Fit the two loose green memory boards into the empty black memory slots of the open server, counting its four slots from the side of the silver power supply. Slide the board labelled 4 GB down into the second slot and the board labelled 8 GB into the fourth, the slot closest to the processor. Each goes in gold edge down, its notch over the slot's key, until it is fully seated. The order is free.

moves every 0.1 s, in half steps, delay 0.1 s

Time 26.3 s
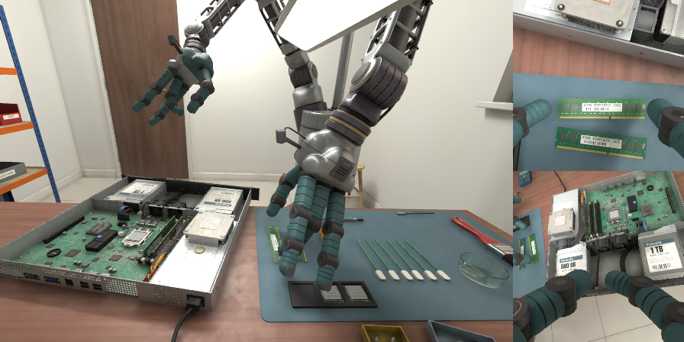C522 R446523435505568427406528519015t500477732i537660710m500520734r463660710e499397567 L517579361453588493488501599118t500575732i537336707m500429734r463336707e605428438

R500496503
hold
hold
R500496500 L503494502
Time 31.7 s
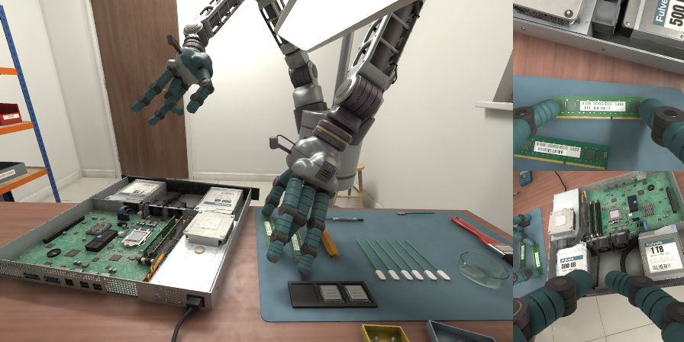C522 R445523434505568427406528519015t500477732i537660710m500520734r463660710e499397567 L514586375452588493488501599097t500565732i537351719m500440735r463351719e605427439

Li500502501r500502501
R503496502 L501490506i500501500r500501500
R509496502 L502470517499500502500i500499499r500499499
R514496501 L506454538499500504500i500502501r500502501
R520496500 L512454568501500506500
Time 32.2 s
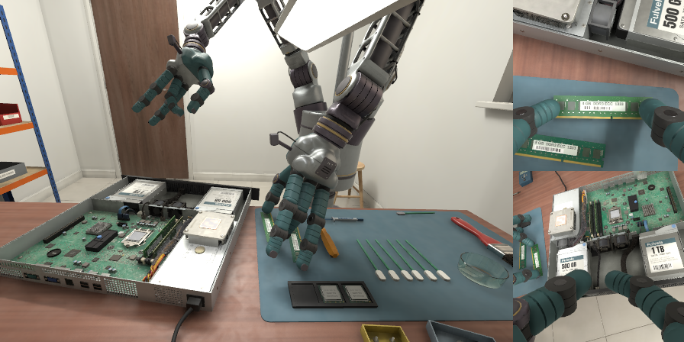C522 R447523434506568427406528519015t500477732i537660710m500520734r463660710e499396567 L514581379451587493488501599097t500565732i537351719m500440735r463351719e608422441

R523496500 L517466595501502508500
R524498499 L515472606501504508500
R521496499 L513470600501504511500
R521496499 L502464588503504515500e581496490
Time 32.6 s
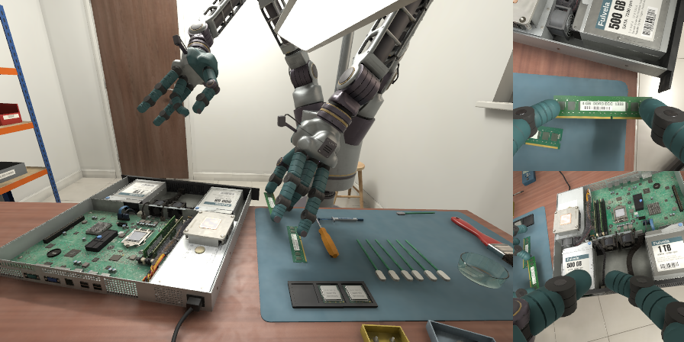C522 R451523434505568427406528519015t500477732i537660710m500520734r463660710e500395568 L517575399446584492488502599097t500565732i537355721m500440735r463355721e623414444

R518496499 L497458574505506519500e586508484
R517498498 L490454558505506522500e585518480
R513498500 L487452543505506522500e583528476
R514498501 L484452536505506522500e581538475
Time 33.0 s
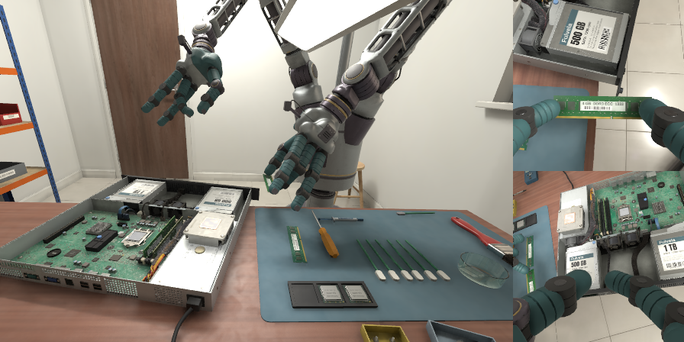C522 R454523433505568427406528519015t500477732i537660710m500520734r463660710e501395568 L516567410437578493490501599097t500565732i537355721m500440735r463355721e638414442

R513498503 L482450532504506524500e585548473
R514498501 L478448528503506525500e589562468
R513498500 L475446521502506527500e591576465
R513500500 L474444520503506528500e591592465
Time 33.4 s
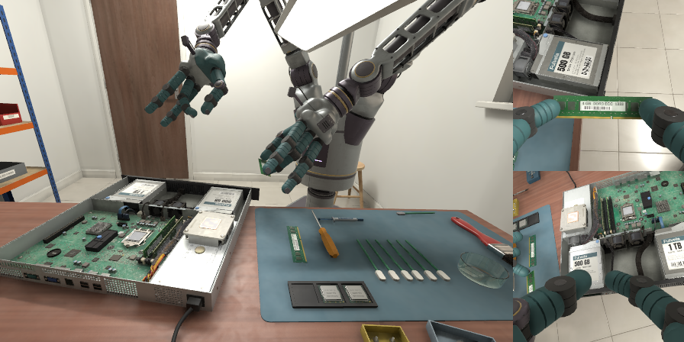C522 R457524433505568427406528519015t500477732i537660710m500520734r463660710e502394569 L511555417426567496494499600097t500565732i537355721m500440735r463355721e660425437

R516500500 L470444519502506532500
R520500500 L467442520503508535500
R520500500 L466448514502508537500
R520500500 L463456512502508540500
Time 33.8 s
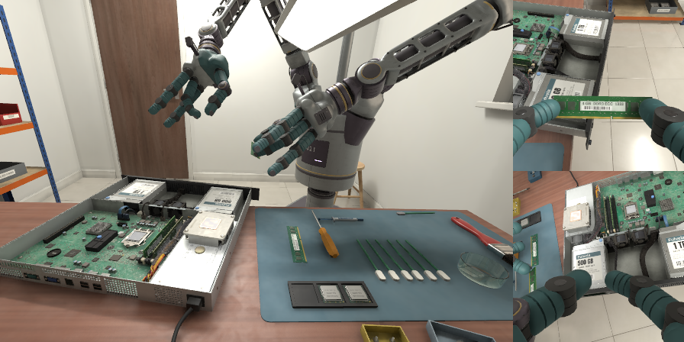C522 R461524432505568427406528519015t500477732i537660710m500520734r463660710e502394569 L504544421414551501499497600097t500565732i537355721m500440735r463355721e677446430

R517502501 L463468509502506540500
R518502499 L463478504502504537500
R520502500 L462486503502504537500
R520502500 L459494501502506540500
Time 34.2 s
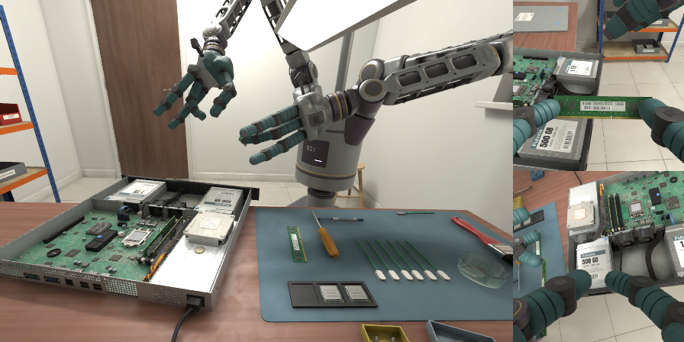C522 R465525432505568427406528519015t500477732i537660710m500520734r463660710e503393569 L496538423404529505504498600097t500565732i537355721m500440735r463355721e685479425

R520504500 L458502498502506542500
R518504499 L457508497502506542500
R520504500 L458510498502504540500
R518502499 L463510499501502534500
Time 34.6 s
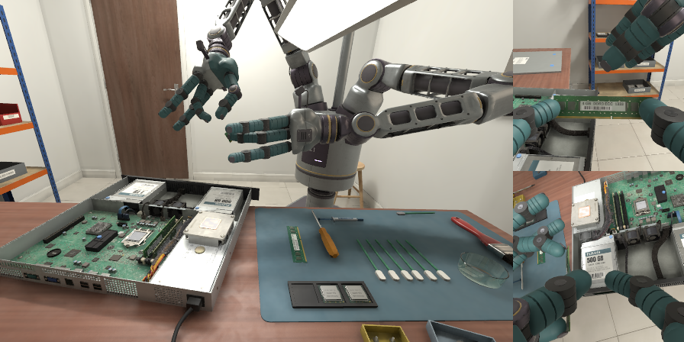C522 R469527431505568427406528520015t500477732i537660710m500520734r463660710e502393570 L487538422401502511511499599097t500565732i537355721m500440735r463355721e681509425

R514500501 L469508501501502528500
R512500501 L474508500503502522500
R509498502 L482504501502500514500
R506498502 L492500501502498507500
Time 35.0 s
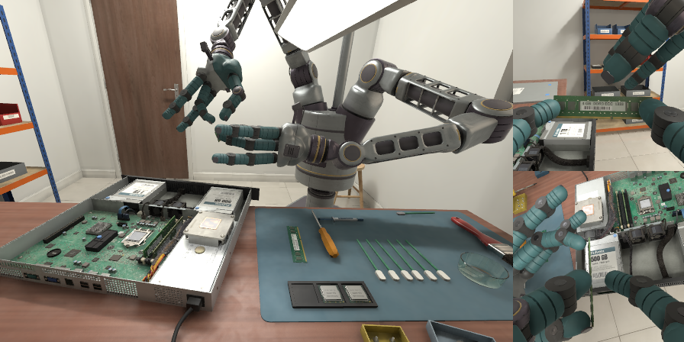C522 R471528430505568427406528520015t500477732i537660710m500520734r463660710e502393570 L482540422402485513513500599097t500565732i537355721m500440735r463355721e674525426

L499496502500498503500
hold
hold
hold
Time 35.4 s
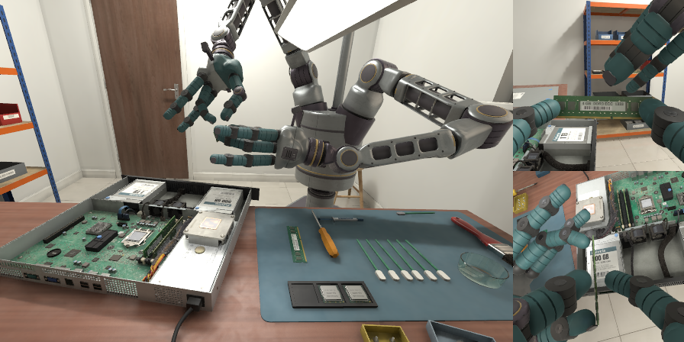C522 R472528431505568427406528519015t500477732i537660710m500520734r463660710e502393570 L482540422402484513513500599097t500565732i537355721m500440735r463355721e674527427

R504508501i500504496r500504496
R507516501
R510522500t500503499i500502498m500496499r500502498
R510522500t500501500i500505495m500499500r500505495
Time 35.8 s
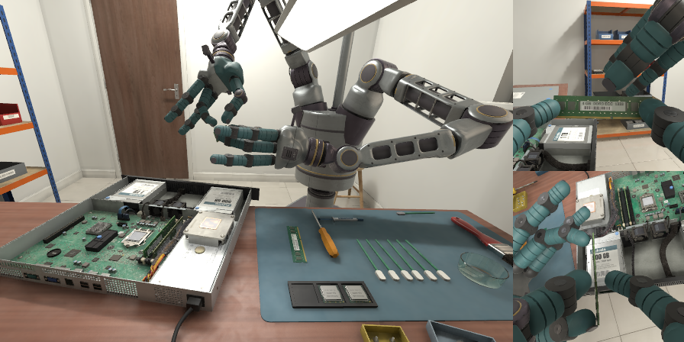C522 R473531430505568427406528519014t500477732i537659712m500520734r463659712e501395569 L482540422402484512513500599097t500565732i537355721m500440735r463355721e674527427

R511522499498500499500t500502499i500504497m500497499r500504497
R507520501t500500501m500501501
R505510504i500506494r500506494
Ri500503497r500503497
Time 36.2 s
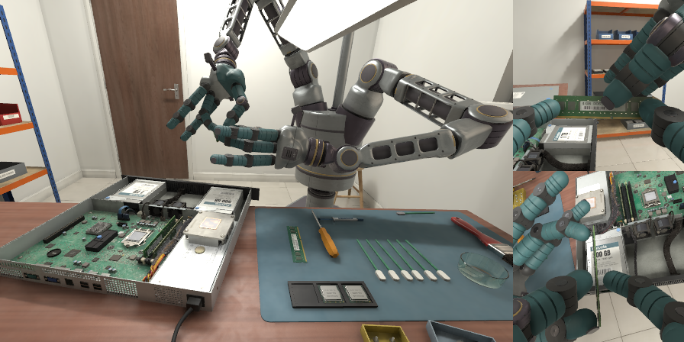C522 R475535430506568427406529519013t500478732i537662709m500519735r463662709e497397568 L482540422402484512513500599097t500565732i537355721m500440735r463355721e674527427

hold
R500498503i500501499r500501499
hold
hold
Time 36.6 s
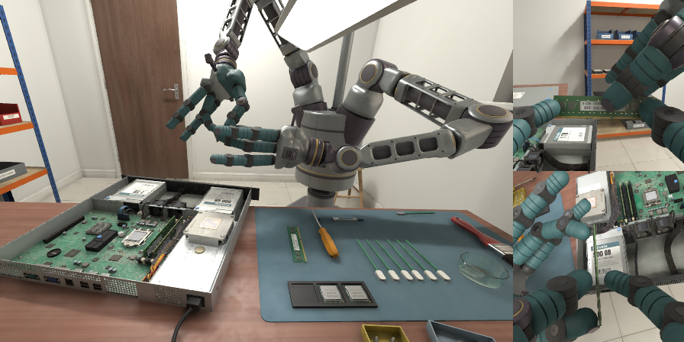C522 R475535430506568427406529519013t500478732i537664707m500519735r463664707e497397568 L482540422402484512513500599097t500565732i537355721m500440735r463355721e674527427

R500498503
hold
hold
R499498502
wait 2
Rt500506500m500494500
hold
